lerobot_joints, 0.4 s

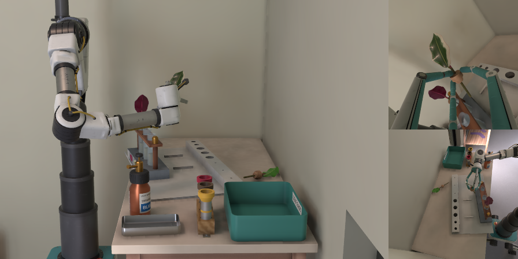R joints 6 50 -20 110 -56 62 -92, 402 -53 295, 3 98 -20, 21 -20 -96, 24, tips 0 -6 199, 22 13 200, -20 11 199. Torso joints 475. Base. Camera 442 -2296 705, 2 97 -24, 100 -2 0
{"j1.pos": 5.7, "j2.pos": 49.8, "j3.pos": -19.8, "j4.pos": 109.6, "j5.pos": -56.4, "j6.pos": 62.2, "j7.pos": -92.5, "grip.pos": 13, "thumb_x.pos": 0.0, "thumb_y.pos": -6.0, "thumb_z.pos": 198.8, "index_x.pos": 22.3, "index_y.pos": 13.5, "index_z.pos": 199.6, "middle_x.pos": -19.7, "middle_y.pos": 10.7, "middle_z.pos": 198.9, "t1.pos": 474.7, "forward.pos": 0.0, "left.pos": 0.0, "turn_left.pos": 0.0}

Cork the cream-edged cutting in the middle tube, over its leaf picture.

{"j1.pos": -21.9, "j2.pos": 44.6, "j3.pos": -4.4, "j4.pos": 117.3, "j5.pos": -51.7, "j6.pos": 63.6, "j7.pos": -117.9, "grip.pos": 5, "thumb_x.pos": 0.0, "thumb_y.pos": -1.3, "thumb_z.pos": 197.3, "index_x.pos": 13.2, "index_y.pos": 7.7, "index_z.pos": 197.0, "middle_x.pos": -13.2, "middle_y.pos": 7.9, "middle_z.pos": 197.1, "t1.pos": 474.7, "forward.pos": 0.0, "left.pos": 0.1, "turn_left.pos": 0.0}
